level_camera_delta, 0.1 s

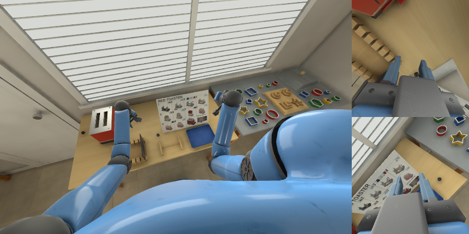R 274 544 506, 11 73 68, 92 19 -36, 40. L -314 743 448, -3 99 11, 55 -8 83, 46. Base. Camera 914, 0 83 56, 100 0 0

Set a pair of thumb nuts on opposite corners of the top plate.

R500500500 L545525497497483497500 B500500500
